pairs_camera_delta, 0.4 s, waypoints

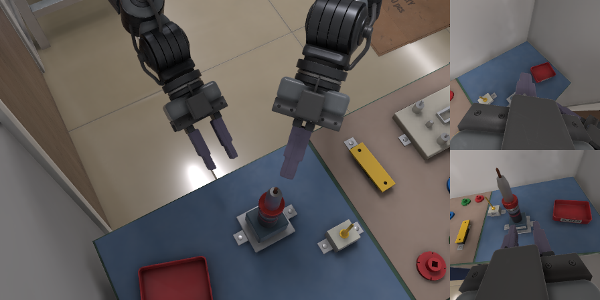R -8 13 829, 45 89 12, -86 46 -21, 32. L 92 27 685, -28 94 19, -94 -31 13, 0. Camera 914, 0 -40 -91

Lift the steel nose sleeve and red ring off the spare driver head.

R: position x=+0 y=+0 z=+0 grip=+21 | L: position x=+0 y=+0 z=+0 grip=+40
